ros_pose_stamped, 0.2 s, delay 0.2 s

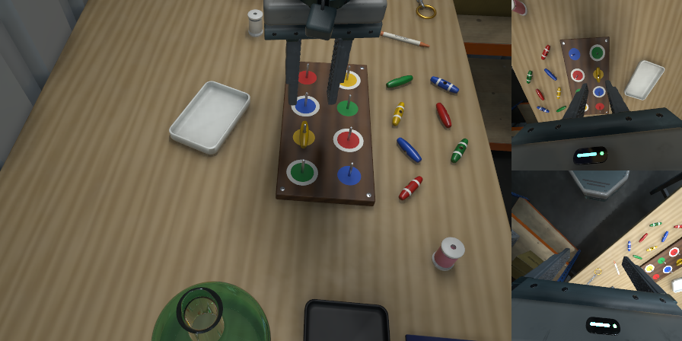R 599 66 1022, 0 0 -100, 0 100 0, 128. L 640 487 909, 5 -5 -100, 56 83 -1, 42. Camera 310 790 1357, 49 -30 -82, -55 -83 -2
right_pose: {position: {x: 0.5992, y: 0.0660, z: 1.0224}, orientation: {x: 0.000, y: -1.000, z: 0.001, w: 0.000}}
right_gripper: {position: 0.1280}
left_pose: {position: {x: 0.6398, y: 0.4870, z: 0.9086}, orientation: {x: 0.292, y: 0.956, z: -0.016, w: 0.032}}
left_gripper: {position: 0.0425}

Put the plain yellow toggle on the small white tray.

right_pose: {position: {x: 0.5987, y: 0.0669, z: 1.0226}, orientation: {x: 0.000, y: -1.000, z: 0.001, w: 0.000}}
left_pose: {position: {x: 0.6583, y: 0.4779, z: 0.8757}, orientation: {x: 0.345, y: 0.937, z: -0.016, w: 0.046}}
